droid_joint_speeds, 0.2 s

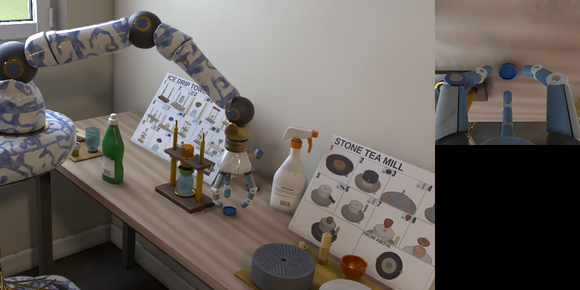R joints 28 67 -35 70 40 55 51, 453 -426 741, -1 -1 -100, -50 -87 1, 58, tips 0 -38 147, 32 18 146, -32 19 146. Torso joints 494. Base. Camera -519 -1365 1441, 64 67 -37, 74 -67 8

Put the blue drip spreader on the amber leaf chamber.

[0.00, 0.01, 0.00, 0.00, 0.00, -0.01, 0.00, 0.60, 0.000, 0.008, 0.000, -0.005, -0.002, 0.000, 0.000, 0.000, 0.000, 0.000, 0.000, 0.000, 0.00]
